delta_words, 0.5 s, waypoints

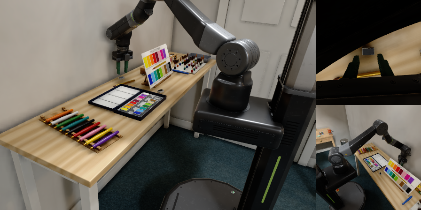R -177 447 1296, -3 100 3, 73 0 69, 41. Base. Camera 497, 3 45 89, 100 -7 0

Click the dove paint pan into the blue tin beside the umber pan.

R left 2 down 30 away 2 cw 2 B500500500
